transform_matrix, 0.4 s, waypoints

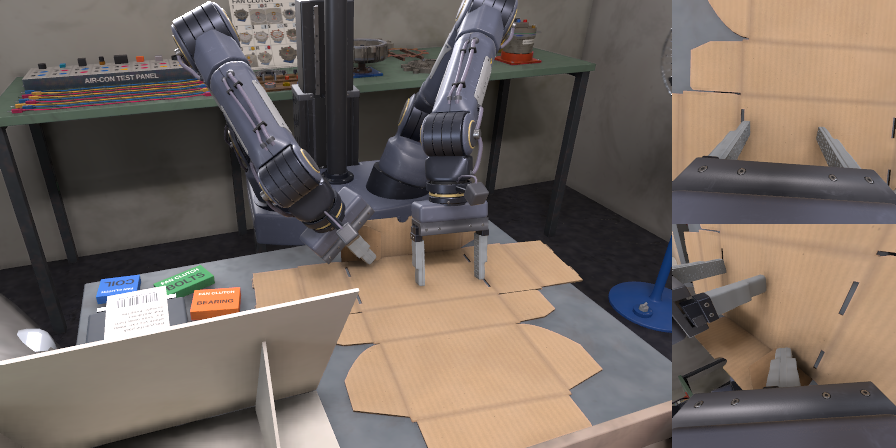R 488 -68 26, -20 58 -79, 26 -74 -62, 0. L 563 51 17, 28 -2 -96, -5 -100 0, 90. Base. Camera 1225 -289 495, -86 20 -47, 23 97 -1
right matrix: 0.944 0.262 -0.201 0.488 0.330 -0.741 0.584 -0.068 0.004 -0.618 -0.786 0.026; gripper: 0.000
left matrix: 0.958 -0.054 0.281 0.563 -0.052 -0.999 -0.015 0.051 0.282 0.000 -0.960 0.017; gripper: 0.090
base: 0.000 0.000 0.000

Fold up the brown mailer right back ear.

right matrix: 0.994 0.082 -0.072 0.513 0.109 -0.738 0.666 -0.130 0.001 -0.670 -0.743 0.026; gripper: 0.040
left matrix: 0.965 -0.071 0.254 0.559 -0.068 -0.998 -0.018 0.051 0.255 0.000 -0.967 -0.003
